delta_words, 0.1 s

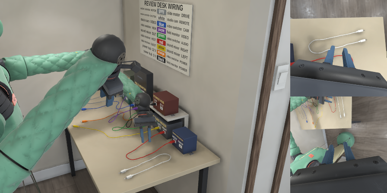R -128 344 811, -15 85 50, 51 50 -70, 30. L -5 766 1237, 8 88 -48, -99 -1 -17, 25. Base. Camera 890, -1 39 92, 100 1 0

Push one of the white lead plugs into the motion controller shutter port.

R right 0 L left 13 down 7 near 32 tipnear 3 cw 18
